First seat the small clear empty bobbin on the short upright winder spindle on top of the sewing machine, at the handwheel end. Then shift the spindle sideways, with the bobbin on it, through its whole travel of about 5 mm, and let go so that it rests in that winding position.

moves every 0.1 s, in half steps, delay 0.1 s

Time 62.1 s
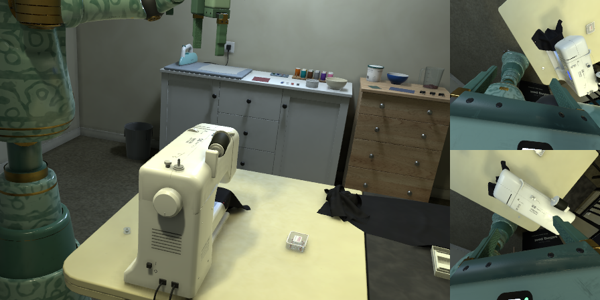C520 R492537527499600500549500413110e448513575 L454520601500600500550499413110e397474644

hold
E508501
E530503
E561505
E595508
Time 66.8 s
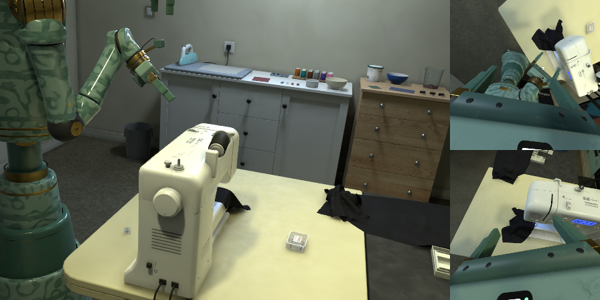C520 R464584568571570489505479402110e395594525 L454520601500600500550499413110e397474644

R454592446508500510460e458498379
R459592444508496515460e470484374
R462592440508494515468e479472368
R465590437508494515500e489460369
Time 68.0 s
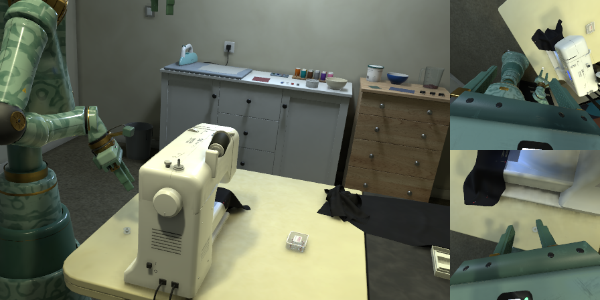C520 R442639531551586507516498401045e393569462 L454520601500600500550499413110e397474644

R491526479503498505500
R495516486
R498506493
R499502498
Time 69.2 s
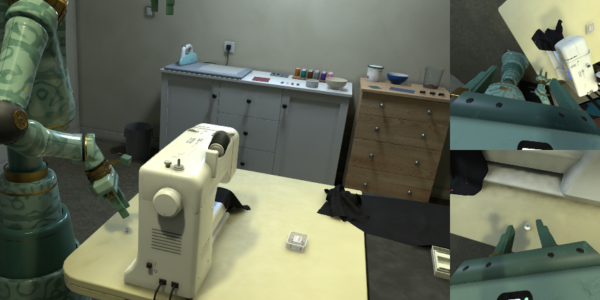C520 R442656528549587508517500401045e393572464 L454520601500600500550500413110e397474644

R502540499e504516516
R500528500e501510513
R499514502
hold
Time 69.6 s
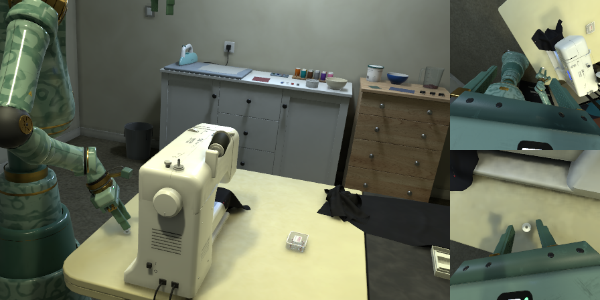C520 R442663528549587509517500401045e394574467 L454520601500600500550499413110e397474644

hold
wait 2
R505510497
R509520498
R509520498
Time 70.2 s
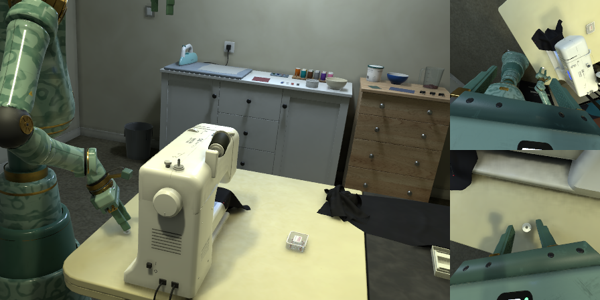C520 R443664528549587509517500401045e394575468 L454520601500600500550499413110e397474644

R506514500
hold
hold
hold
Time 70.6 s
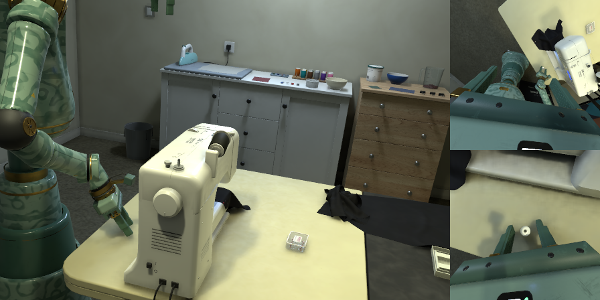C520 R444667528549587509517500401045e395576469 L454520601500600500550499413110e397474644

R500500500500500500492
R500502500
R500502500500500500497
hold
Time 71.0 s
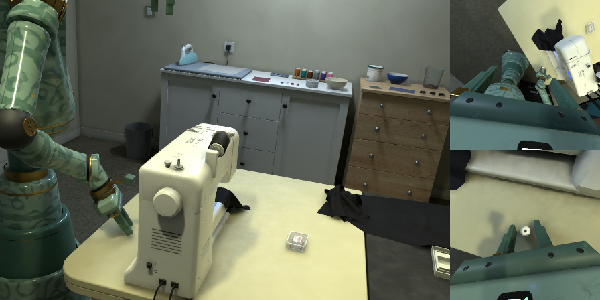C520 R444667528549587509517500401034e395576469 L454520601500600500550500413110e397474644

hold
R500498500500500500492
hold
R500500500500500500492
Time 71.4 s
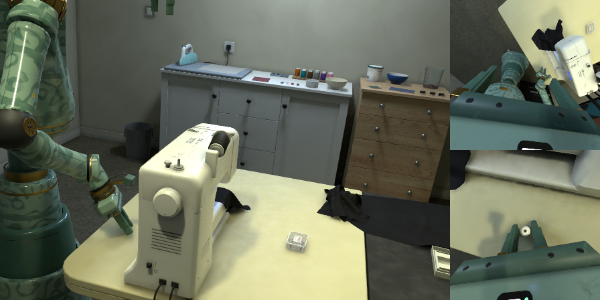C520 R444667528549587509517500401026e395576469 L454520601500600500550500413110e397474644

R498500499
R498500499500500500492
hold
hold
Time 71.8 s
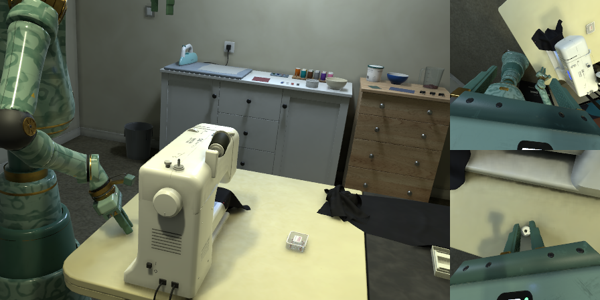C520 R444667528549587509517500401019e395576469 L454520601500600500550500413110e397474644

hold
R499500502e484506506
Re450514518
R499500502e422520529
Re414520541
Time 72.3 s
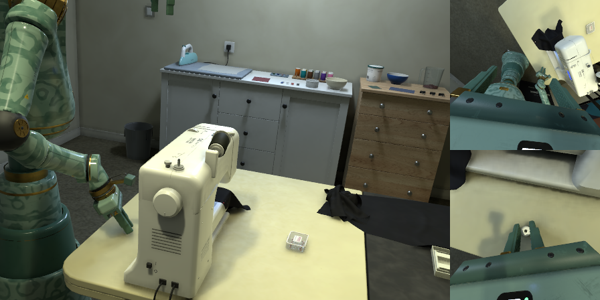C520 R444667528549587509517500401019e386578472 L454520601500600500550500413110e397474644

Re414520550
R500500500e420518557
Re427516565
R499500502e433514573
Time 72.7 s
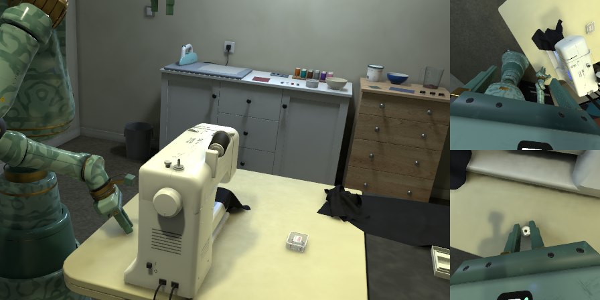C520 R444667528549587508517500401019e370582483 L454520601500600500550500413110e397474644

Re440512577
R498500501500500500500e448510579
Re455508583
R501498498e464504579
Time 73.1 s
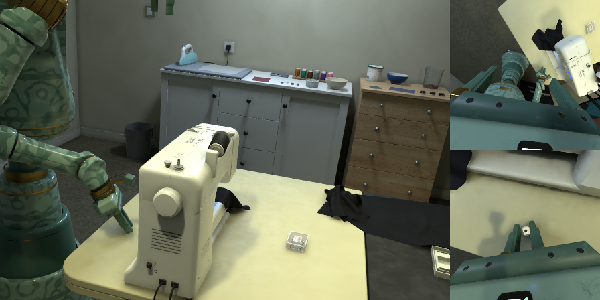C520 R444667528549587509517500401019e359584500 L454520601500600500550500413110e397474644

R499484487e475496541
R497466474500498500500e479486492
R493448457
R491436442500496500500
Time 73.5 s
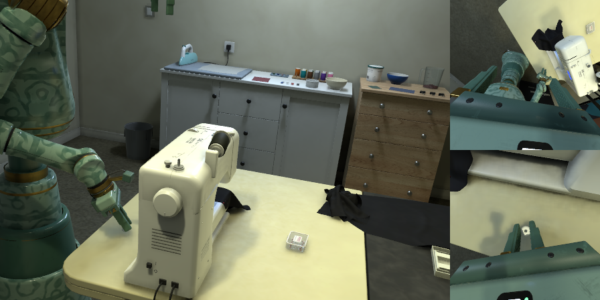C520 R443659521549587509518500402019e354582501 L454520601500600500550500413110e397474644

R488428428
R486424422500496500500
R486420420500496500500
R486418422500496500500
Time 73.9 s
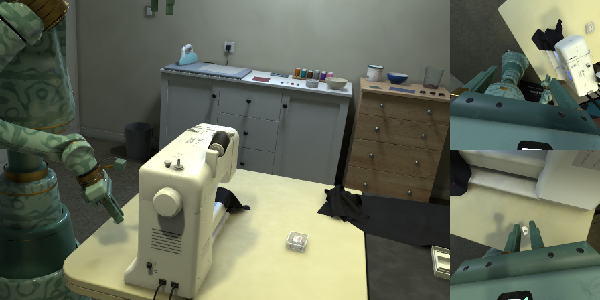C520 R440645506549587510520500402019e349571484 L454520601500600500550499413110e397474644

R485420424500496500500
R485420424501496498500e486414428
R486418422501496498500e477420453
R488418422500496500500e469440483
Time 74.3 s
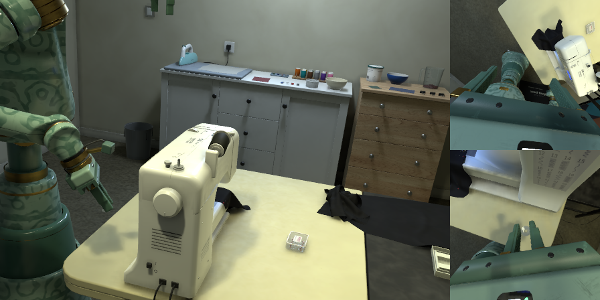C520 R437626488548587511523500403019e345554470 L454520601500600500550499413110e397474644

R491416425500496500500e465468514
R495412426500496500500e469486525
R498410429e478494519
R502408432501496498500e492494506
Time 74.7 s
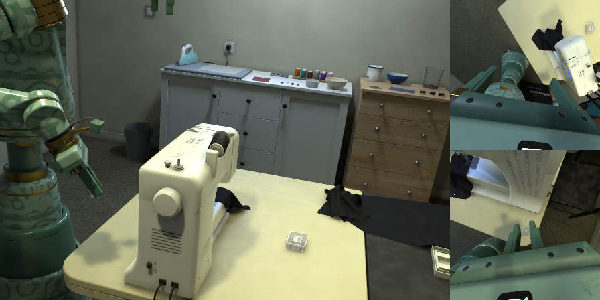C520 R435610475548587513526500403019e339548473 L454520601500600500550499413110e397474644

R510404439e505490489
R522402448500496500500e520492472
R537400462500496500500e540500459
R552402477e559508451
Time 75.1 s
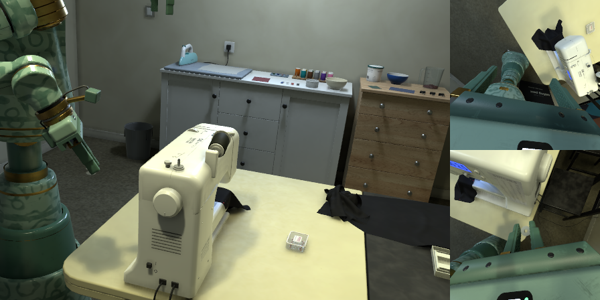C520 R439590464548587514529500404019e343547468 L454520601500600500550499413110e397474644

R570414494500498500500e581514443
R586426504500496500500e605524441
R598442512e622530448
R603452517501496498500e629530458
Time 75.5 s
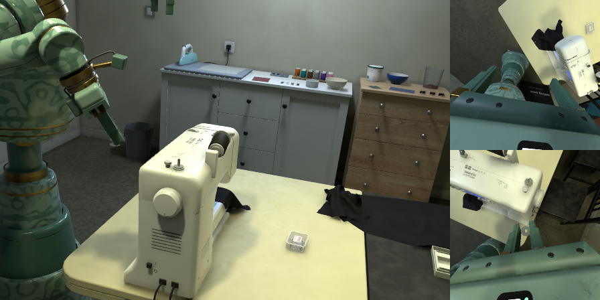C520 R456574464547587516531500405019e363551456 L454520601500600500550499413110e397474644

R596464519e620520470
R584472518e600500475
R566478516498498499500e574486480
R550484513
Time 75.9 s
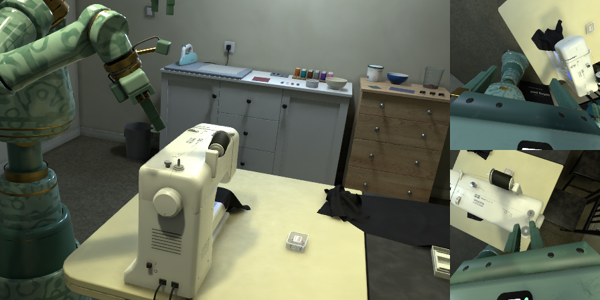C520 R475568468546587516533500406019e384551450 L454520601500600500550500413110e397474644

R535490509
R523494506
R512496503
hold
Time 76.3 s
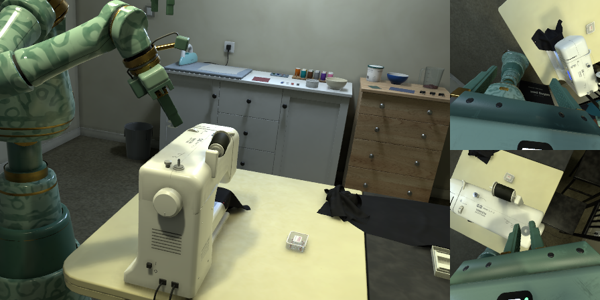C520 R480567469547587516533500406019e390549448 L454520601500600500550500413110e397474644

hold
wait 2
R501512498
R503528495
R504544493
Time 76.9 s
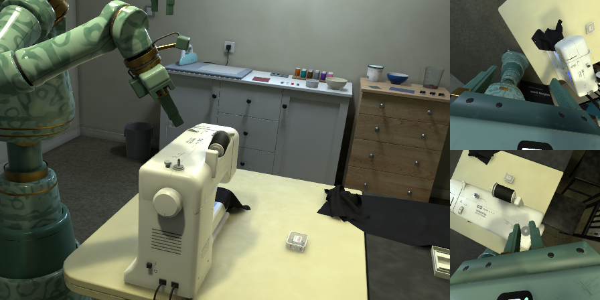C520 R480569469547587516533500406019e389550449 L454520601500600500550499413110e397474644

R506550491
R506546493
R504536493
R502524494
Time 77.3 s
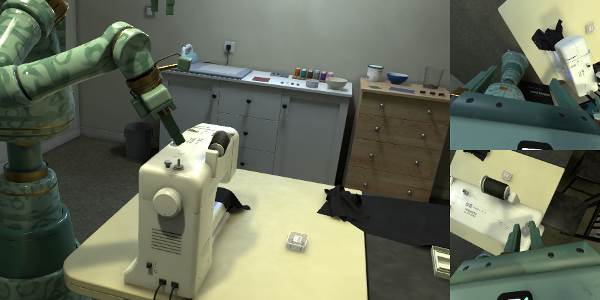C520 R481579467547587517534500406019e388556452 L454520601500600500550500413110e397474644

R501516498
hold
hold
hold
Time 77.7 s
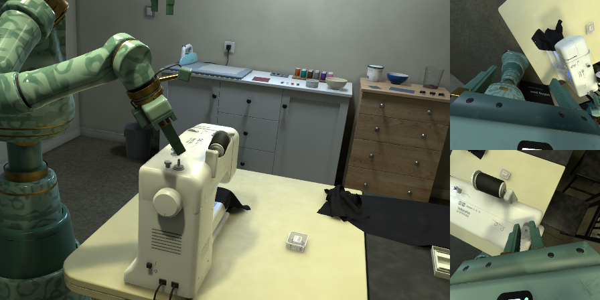C520 R481582467547587517533500406019e388557453 L454520601500600500550500413110e397474644

hold
hold
hold
R498498499
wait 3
R502502501
R504506501
R506508502e507512506
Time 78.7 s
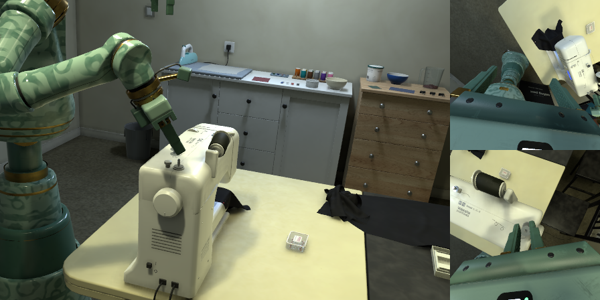C520 R482582467547587517533500406019e388557453 L454520601500600500550500413110e397474644

R506508502
R506506502
R504506501
R502506501
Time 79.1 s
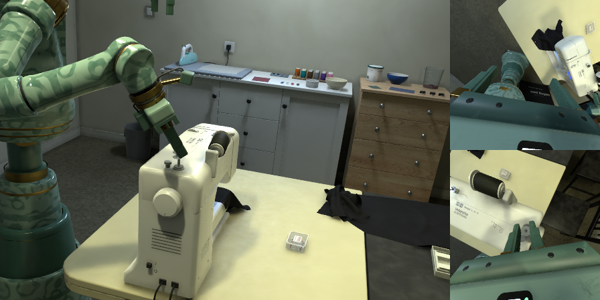C520 R483584467547587517534500406019e390559454 L454520601500600500550499413110e397474644

R500506500
R500508500
R499510502
R498512499
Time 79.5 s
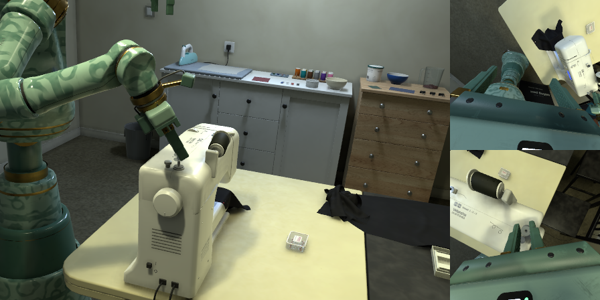C520 R483586467547587517534500406019e389559454 L454520601500600500550499413110e397474644

R500510500
R500510500
R498510499
R498508499
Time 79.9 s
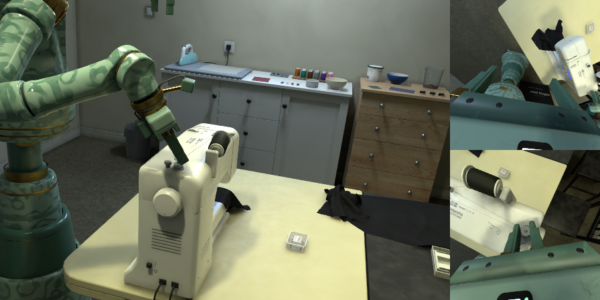C520 R483588467547587517534500406019e389561455 L454520601500600500550500413110e397474644

hold
hold
hold
R500500500500500500513
hold
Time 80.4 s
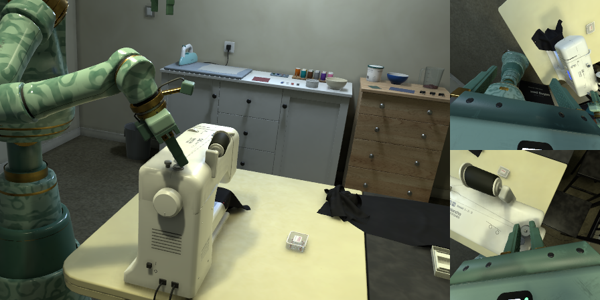C520 R483588467547587517533500406019e389561455 L454520601500600500550499413110e397474644

hold
hold
R498498501
R495496503
R493496504
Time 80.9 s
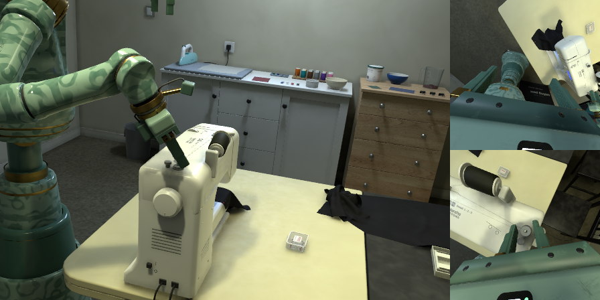C520 R483588467547587517534500406032e389561455 L454520601500600500550500413110e397474644

R492496506
R492498508
R492500508
R492500508
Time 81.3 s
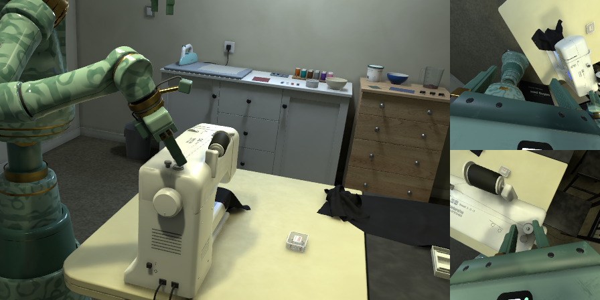C520 R481588469547587516533500406032e387561455 L454520601500600500550500413110e397474644

R492500506
R494500507
hold
hold
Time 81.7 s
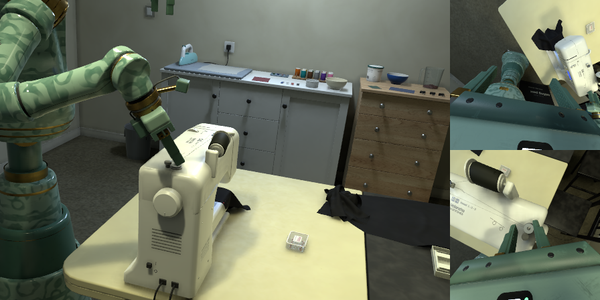C520 R481588469547587516533499406033e386561455 L454520601500600500550500413110e397474644

R499500502502498501517
R500500500
R501494496
R501486496
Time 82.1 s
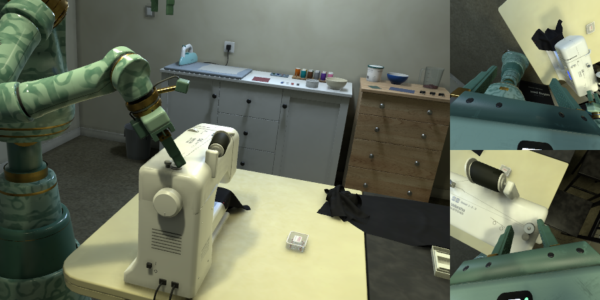C520 R481588469547587517534500406050e387561455 L454520601500600500550499413110e397474644

R499474498
R494458498
R480442497
R465432493
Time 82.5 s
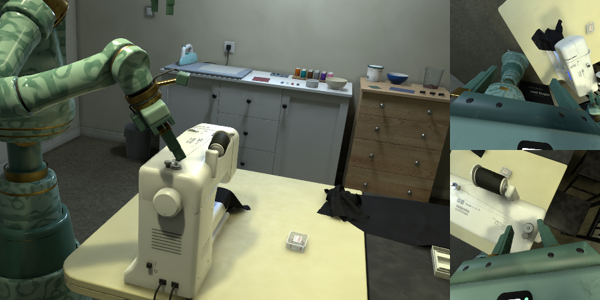C520 R479579468547587517534500406050e386556452 L454520601500600500550500413110e397474644

R453438490e470474490
R448448486e467492499
R456462488e473508507
R467474491e484504506
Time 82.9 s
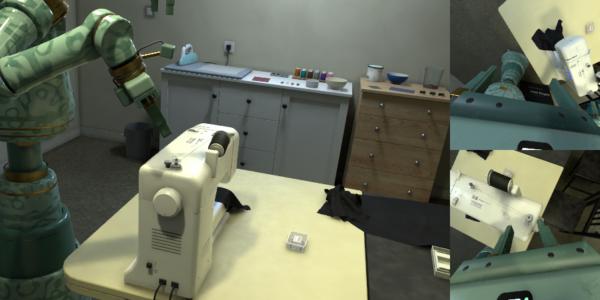C520 R470569466547587517534500406050e380553452 L454520601500600500550500413110e397474644

R483486495
R494496498
hold
hold
